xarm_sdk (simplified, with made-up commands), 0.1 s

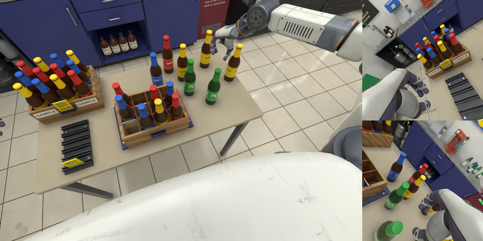R 603 -378 273, -1 0 -100, 93 37 -1, 41, tips 14 19 124, 24 75 125, 6 75 125, -10 40 66, -21 39 59. L 501 399 313, 0 0 -100, -98 -18 0, 13, tips 15 -33 125, 24 -61 126, 7 -61 126, -10 -40 66, -21 -39 59. Base. Head -20 61. Camera 112 -23 745, 46 -17 -87, -35 -94 0
right.set_servo_cartesian([603.5, -378.0, 272.6, -179.4, 0.0, 111.9])
right.set_gripper_position(362)
right.move_thumb(14.5, 19.0, 124.2)
right.move_index(23.6, 74.9, 125.3)
right.move_middle(6.4, 74.9, 125.2)
right.move_ring(-9.8, 40.1, 66.2)
right.move_little(-21.1, 39.4, 59.5)
left.set_servo_cartesian([500.9, 399.2, 313.0, 180.0, 0.0, -79.9])
left.set_gripper_position(117)
left.move_thumb(14.6, -32.8, 124.8)
left.move_index(23.5, -60.7, 125.7)
left.move_middle(6.6, -61.3, 125.5)
left.move_ring(-9.9, -40.1, 66.0)
left.move_little(-21.4, -39.4, 59.5)
base.move(0.0, 0.0, 0.0)
head.move(-20.3, 60.5)

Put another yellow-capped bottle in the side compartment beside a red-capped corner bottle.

right.set_servo_cartesian([628.5, -428.9, 270.6, -179.8, 0.3, 108.4])
right.set_gripper_position(364)
right.move_thumb(14.5, 18.8, 124.2)
right.move_index(23.6, 75.0, 125.2)
right.move_middle(6.4, 75.0, 125.1)
right.move_ring(-9.8, 40.0, 65.7)
right.move_little(-21.7, 39.5, 58.9)
left.set_servo_cartesian([500.9, 399.4, 313.1, 179.9, 0.0, -79.9])
left.move_thumb(14.8, -33.5, 124.8)
left.move_index(23.2, -59.9, 125.7)
left.move_middle(6.6, -60.8, 125.5)
left.move_little(-21.0, -39.5, 59.3)
base.move(-0.2, 0.0, 0.0)
